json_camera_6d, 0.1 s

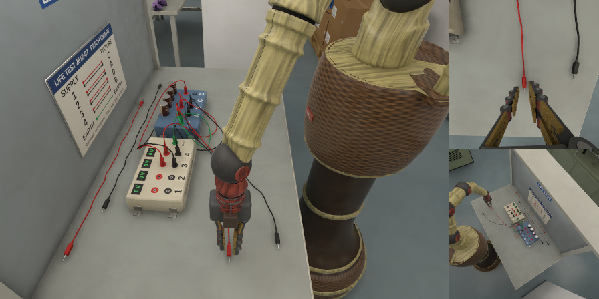R 12 243 730, 0 79 62, 100 0 1, 22. Base. Camera 730, 0 -73 -68
{"arm": {"position": [0.012, 0.243, 0.730], "rotation": [-0.010, -0.618, 0.786, 1.000, -0.002, 0.010], "gripper": 0.022}, "base": [0.000, 0.000, 0.000]}

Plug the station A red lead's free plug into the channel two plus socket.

{"arm": {"position": [0.013, 0.249, 0.756], "rotation": [-0.001, -0.617, 0.787, 1.000, -0.002, 0.000], "gripper": 0.022}, "base": [0.000, 0.000, 0.000]}
